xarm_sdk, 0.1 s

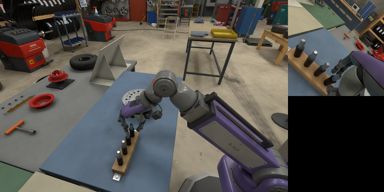R 560 5 70, 0 0 -100, 100 4 0, 31, tips 15 24 122, 24 69 123, 6 71 123, -8 31 79, -18 32 70. Camera 441 361 492, 16 -79 -59, -98 -19 -1
arm.set_servo_cartesian([560.0, 5.5, 70.4, -180.0, 0.1, 92.0])
arm.set_gripper_position(285)
arm.move_thumb(15.3, 23.6, 121.9)
arm.move_index(23.6, 68.5, 123.1)
arm.move_middle(5.9, 71.2, 122.5)
arm.move_ring(-8.5, 31.0, 78.6)
arm.move_little(-18.2, 32.1, 70.5)

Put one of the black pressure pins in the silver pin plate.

arm.set_servo_cartesian([559.9, 5.5, 61.4, -180.1, 0.2, 92.0])
arm.set_gripper_position(212)
arm.move_thumb(15.3, 27.7, 121.9)
arm.move_index(23.6, 62.6, 122.6)
arm.move_middle(5.9, 67.2, 122.5)
arm.move_ring(-8.6, 30.6, 78.2)
arm.move_little(-17.6, 32.3, 70.0)
